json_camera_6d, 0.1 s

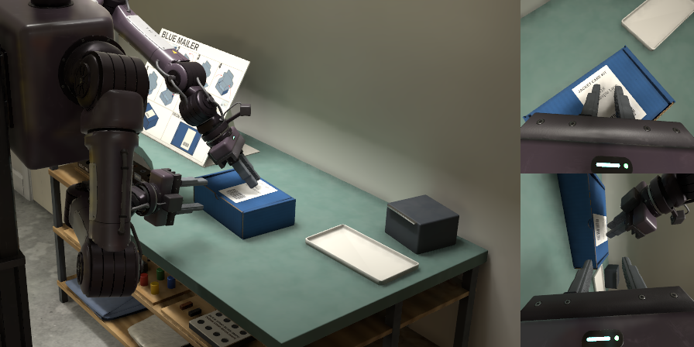R -132 45 1858, 73 -5 68, 18 -95 -26, 46. L -17 14 1992, 59 77 24, -15 39 -91, 22. Base. Camera 901, 3 -92 -40
{"right": {"position": [-0.132, 0.045, 1.858], "rotation": [-0.660, -0.315, 0.682, 0.181, -0.948, -0.262], "gripper": 0.046}, "left": {"position": [-0.017, 0.014, 1.992], "rotation": [0.793, -0.501, -0.346, -0.148, 0.392, -0.908], "gripper": 0.022}, "base": [0.000, 0.000, 0.000]}

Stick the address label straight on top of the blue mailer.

{"right": {"position": [-0.132, 0.045, 1.859], "rotation": [-0.661, -0.314, 0.682, 0.181, -0.948, -0.261], "gripper": 0.046}, "left": {"position": [-0.025, 0.027, 1.991], "rotation": [0.794, -0.500, -0.345, -0.149, 0.390, -0.909], "gripper": 0.022}, "base": [0.000, 0.000, 0.000]}
